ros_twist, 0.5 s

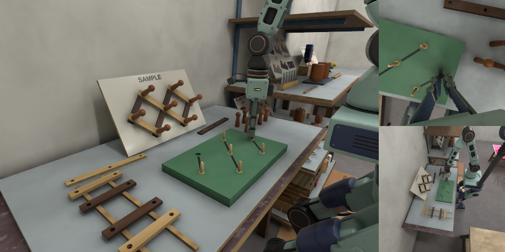R 334 45 788, 0 0 -100, 51 -86 0, 7. Base. Camera 25 705 1073, 63 -69 -36, -74 -67 0

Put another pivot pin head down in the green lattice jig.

twist: {linear: {x: -0.001, y: 0.000, z: 0.001}, angular: {x: 0.00, y: 0.00, z: 0.00}}
gripper: {position: 0.035}
cmd_vel: {linear: {x: 0.000, y: 0.000}, angular: {z: 0.000}}
